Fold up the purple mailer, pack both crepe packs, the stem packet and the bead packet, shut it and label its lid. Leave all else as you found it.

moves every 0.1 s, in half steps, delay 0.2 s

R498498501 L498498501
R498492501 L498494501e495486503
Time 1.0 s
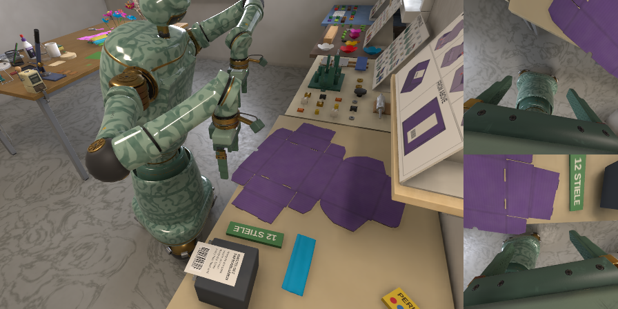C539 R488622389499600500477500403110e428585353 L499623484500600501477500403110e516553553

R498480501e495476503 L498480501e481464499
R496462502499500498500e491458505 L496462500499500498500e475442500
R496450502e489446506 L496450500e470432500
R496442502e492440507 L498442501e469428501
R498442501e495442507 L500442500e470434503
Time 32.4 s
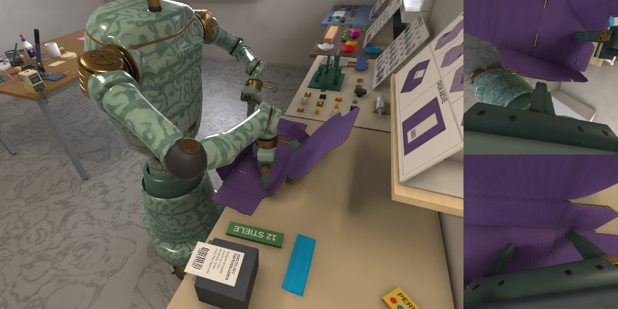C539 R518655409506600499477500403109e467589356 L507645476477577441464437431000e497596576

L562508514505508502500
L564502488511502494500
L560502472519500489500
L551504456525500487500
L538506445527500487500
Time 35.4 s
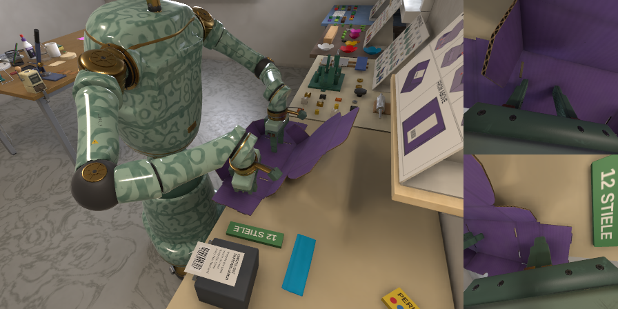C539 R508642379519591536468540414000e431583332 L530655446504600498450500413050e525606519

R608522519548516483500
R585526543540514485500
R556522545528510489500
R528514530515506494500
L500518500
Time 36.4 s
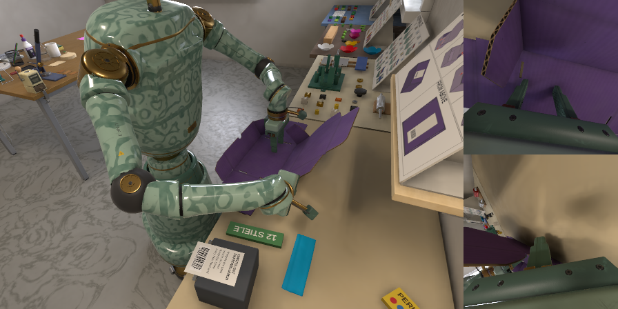C539 R532647383537567564466574442000e442597342 L530655446504600498450500413050e525606519

R467508506
R447504504
R438502511499502498500
R442502523496504497500
R447506533495506496500
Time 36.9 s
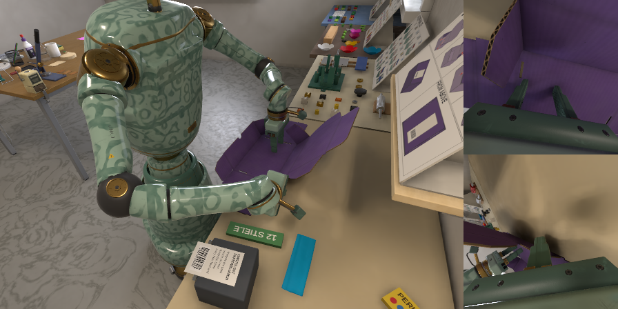C539 R522648385538567564467574442000e432596338 L530655446504600498450500413050e525606519

R453510544495506496500
R464508551494508497500
R473504556490508499500
R484508559480506504500
R497508561467506511500
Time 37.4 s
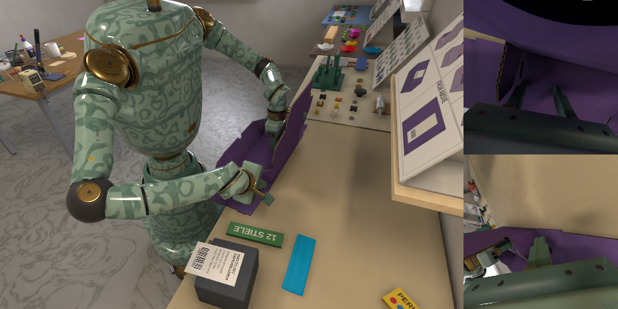C539 R510649396545569556465572439000e422595336 L530655446504600498450500413050e525606519

R515508553459508513500
R531508545456510510500
R548508533459510509500
R555506522464506508500
R549504510478504505500
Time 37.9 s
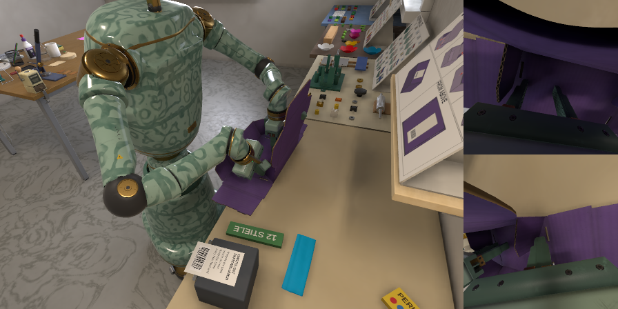C539 R515651410541588525455543422000e442600344 L530655446504600498450500413050e525606519

R531500503
R498494505503498501500
R466488514507496501500
R433484516513496502500
R409484508515494503500
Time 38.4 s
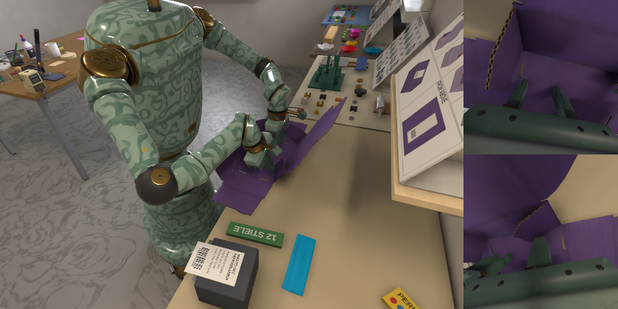C539 R516650413538590520454537419000e450600348 L530655446504600498450500413050e525606519

R408490477517494502500
R416496441518494504500
R427496421518494504500
R431496419518494504500
R423496442518494504500
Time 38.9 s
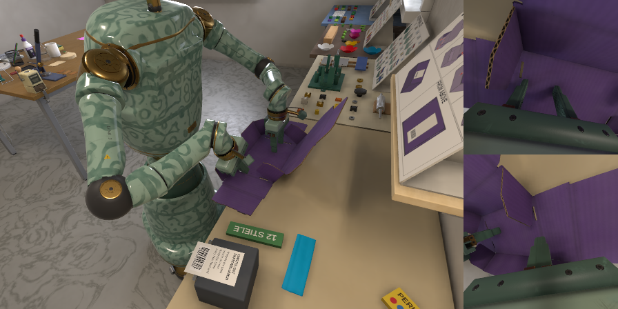C539 R495647404535587534457547423000e424593335 L530655446504600498450500413050e525606519

R408498473517492502500
R403498514517492502500
R408496545518494504500
R427498546516494505500
R450498534511496503500
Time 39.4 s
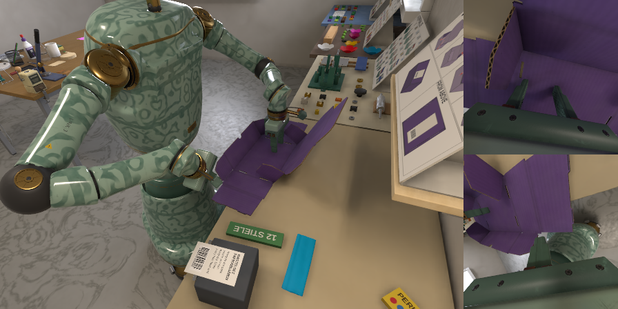C539 R471646401531581550460559429000e400579330 L530655446504600498450500413050e525606519

R477500517505498502500
R494500506
hold
hold
R502502499
hold
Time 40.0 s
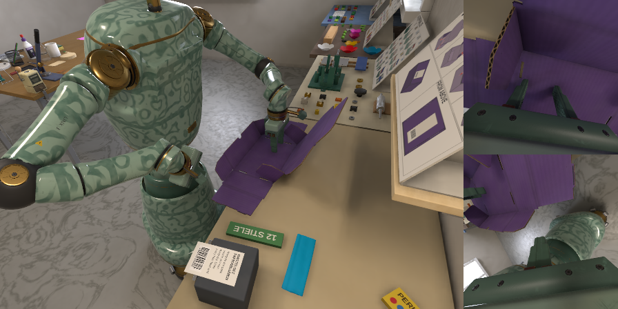C539 R464645405529579555461562432000e396577331 L530655446504600498450500413050e525606519

R508500511504498503500
R519496535506496503500
R530498559506496503500
R539504579
R536510553497502499500e561558517
R527512495494504497500
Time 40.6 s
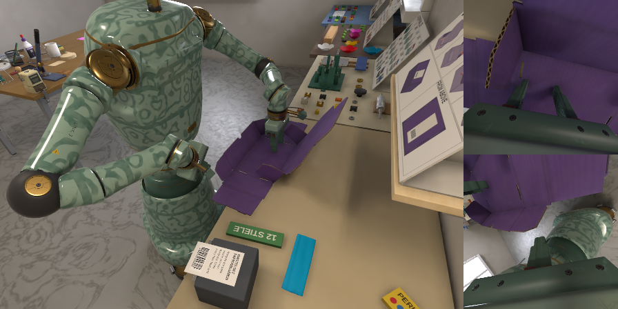C539 R470646419526577558461564433000e407589333 L530655446504600498450500413050e525606519

R526512452490504499500
R540506444486504503500
R558504457482502510500
R569504472480500513500
R571508489477500517500
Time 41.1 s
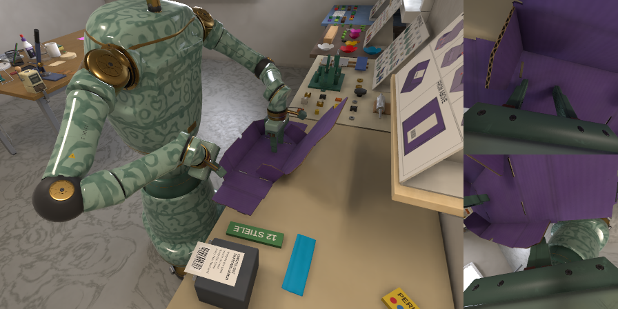C539 R481647409525585547458553427000e414590333 L530655446504600498450500413050e525606519

R571510509478498519500
R565508524482496517500
R559512536490496515500
R543516550498496513500
R524518562501496511500
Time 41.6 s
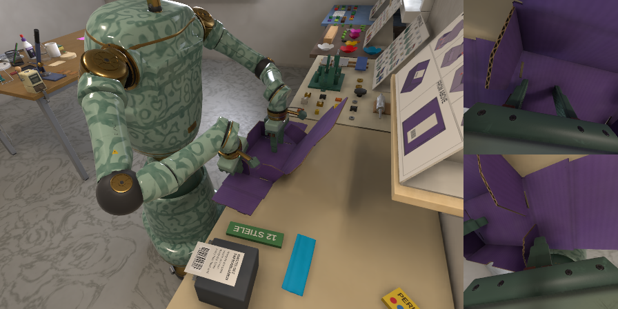C539 R497650412511593535454536419000e442594340 L530655446504600498450500413050e526606519

R505516559504498507500
R492510548
R498496522
R520482491
R535452472 L498506501
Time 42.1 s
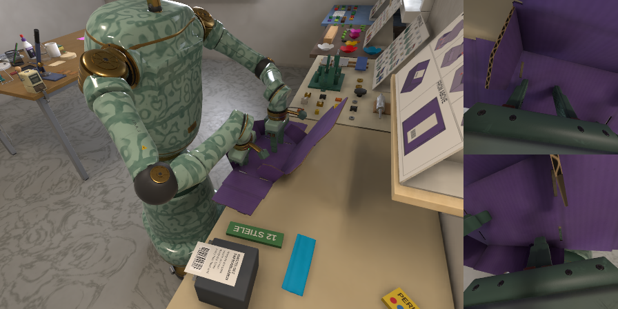C539 R498652425505593536453534419000e452598348 L530655446504600498450500413050e526606519

R530414468 L496484502
R508396464 L493456504499508498500
R477404453501500497500 L489432506499520498500
R449436436501504490500 L491432505500536500500
R432478421506510481500 L493448504501550502500e513476500
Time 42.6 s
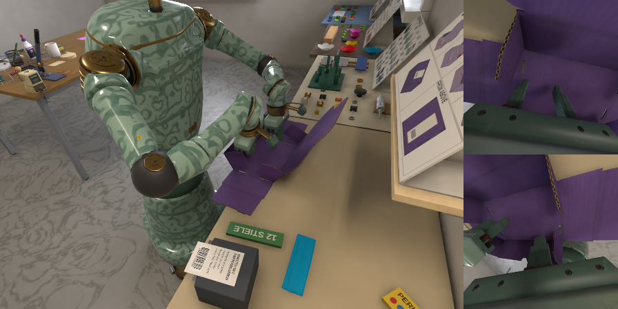C539 R502631415507593536453535419000e451584340 L529647447505600497444501417050e529601520

R421506413508512473500 L495458503504558503503e509486495
R417514411507512471500 L494462501503558501500
R420526416506514469500 L495464503503558501516
R427544421506514469500 L497464506503558501500
R439566430507514471500 L501468511503558501518
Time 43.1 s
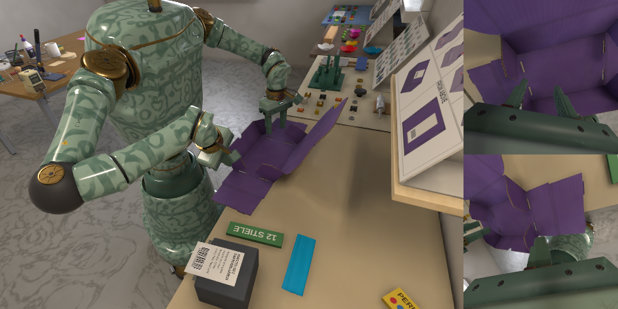C539 R482631393533586540455551427000e406576329 L528635447502600497410501456069e532596519

R452586442507514471500 L506476519503558501500e501496511
R462588455505512472500 L510488527503558501517e496508518
R471570468504508477500 L514500531503558501500e492514523
R483542482502506487500 L517508532503558501500
R493518492 L517512532503558501500e492508527
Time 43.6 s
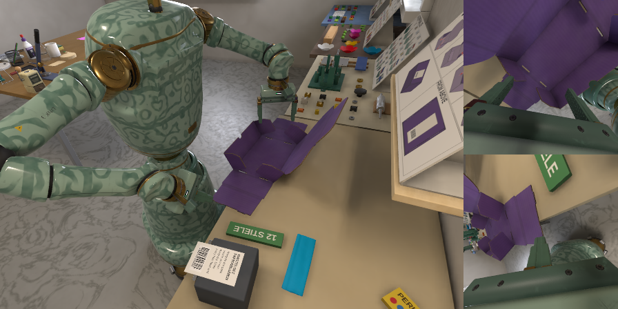C539 R470651379558572539463566435000e388567332 L530629453500600499401500510104e532595523

L514512529502552499500e493504524
R500498500500500500500 L511508519502538499500
L505506513502524499500
hold
L501500502500502500500
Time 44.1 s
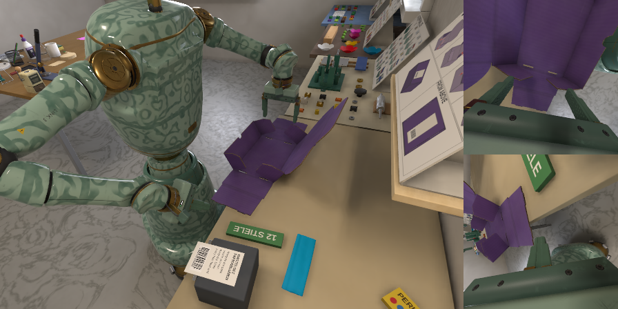C539 R469654378560570539463567436000e388567332 L533632459499600501413499550104e530597528

hold
hold
R507508505 L499504498
R515516510 L499510498
R522528515 L502516499
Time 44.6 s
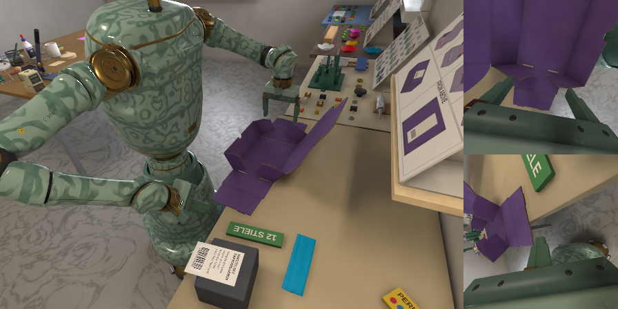C539 R470654378559570539463567436000e388568332 L533632459499600501413499550104e530598528

R527538520500502500500 L502522499
R529530525 L502518499
R526514527 L499514498
R517482518498500501500 L497516495500500500503
R509454509497498504500 L494518489500500500482
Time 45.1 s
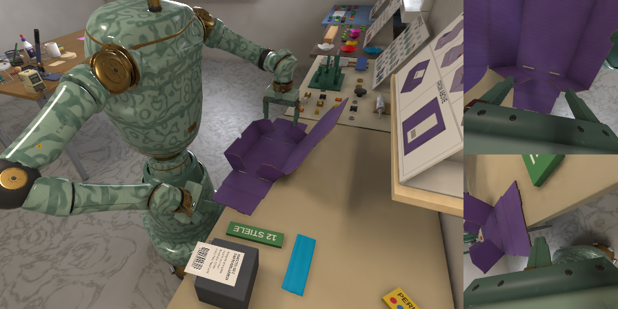C539 R477661384560570538462567436000e393580332 L534635459500600500413500550103e528600528

R507440505499494507500 L492524489
R505440504502490512522 L492522489501500502482
R508442507504488516500 L490526490
R513442516506484519537 L493524490501500502488
R518444529504482520500 L494526494e485524490
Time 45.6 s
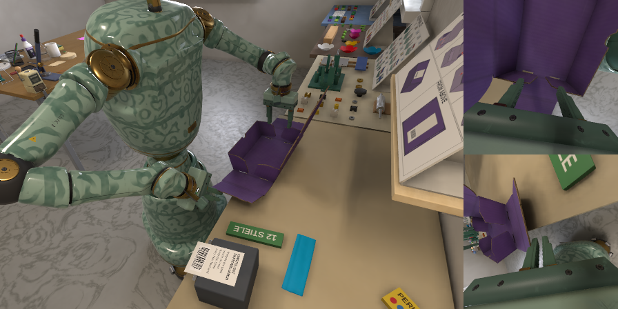C539 R478647385551575542461564434022e394573330 L532637455501600500413501550066e528602525

R520446541504484520519 L497522495501500502496
R529448550502486520500e569520492
R539452559501488518500e590524494
R544462565503490514500
R546474568504492511500
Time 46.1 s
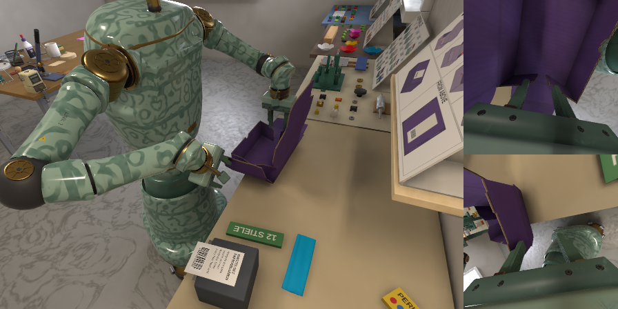C539 R484634396531581549459558429064e409577329 L531639454500600499413501550046e527604523

R543490566501494511500
R539504563500494512503
R532520555494494515500
R523532547492494518500
R515538535486494521500
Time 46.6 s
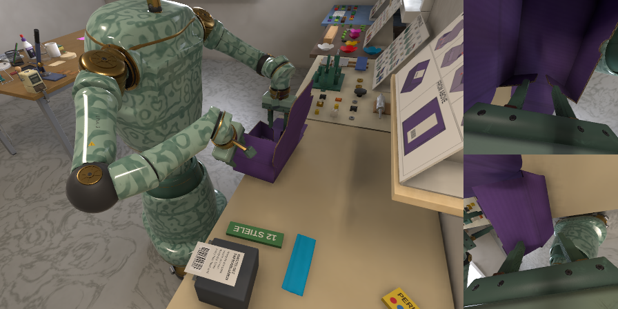C539 R495633413517585550457552426066e435585333 L531639454500600499413500550046e527604523

R507544526478496523497
R501546515475496525500
R497546506476496527491
R492542502474496528500
R491540500474498528490
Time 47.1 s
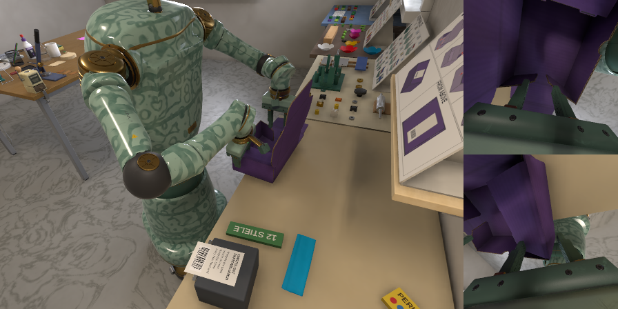C539 R496644419495594534452528417055e455586343 L531639454500600499413500550046e527604523

R493538499474500528500
R493532495475500525490
R492516489484498520500
R489500483492500515465
R491494487
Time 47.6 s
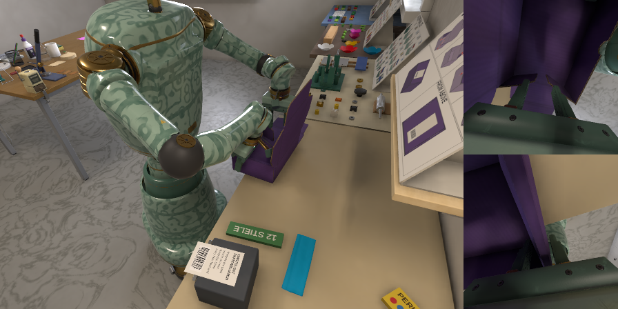C539 R494652418472595513450498413035e468583353 L531639454500600499413500550046e527604523

R493498490
R496500493
hold
R494502494
R495506496
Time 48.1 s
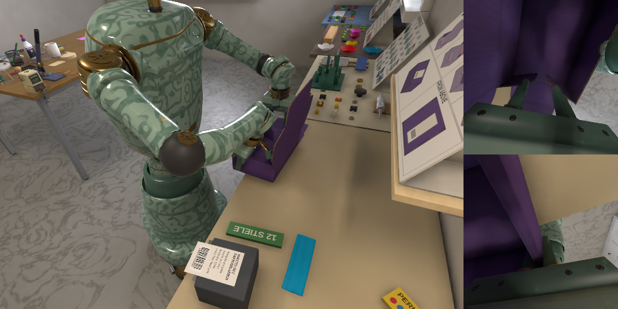C539 R493651416471595514449497414009e467583352 L531639454500600499413500550047e527604523

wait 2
R494504494
hold
R495502496496498505507
R497502499500500512500
R499500503504502520500 L502508504
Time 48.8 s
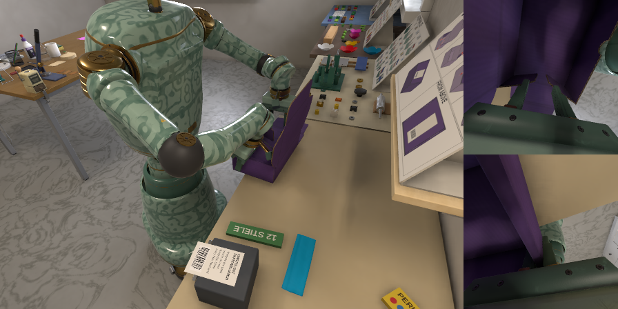C539 R493652416471595515449498414009e467583352 L531639454500600499413500550047e527604523

R501500502509502520507 L500478504
R501500502507500517500 L500448509498498501500
R499500503503500510507 L497444536494484506497
L494462565489470513500e493480579
R496508502500500504500 L495484575485456519497e469502599
